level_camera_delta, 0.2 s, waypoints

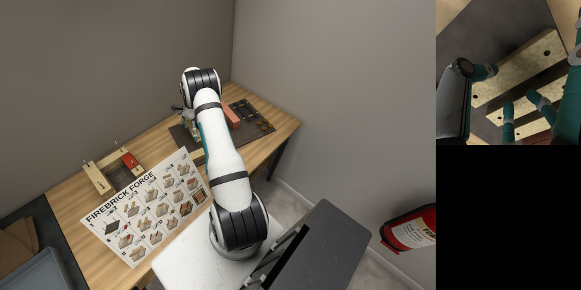R -140 827 774, 0 100 0, 87 0 50, 57, tips 0 -37 147, 113 -37 129, 22 30 146, -21 30 146, -112 -37 129. Base. Camera 900, 0 80 61, 100 0 0

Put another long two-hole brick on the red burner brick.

R500519499500500500501t500501499i500500500m500500500r500500500l500500500 B500500500
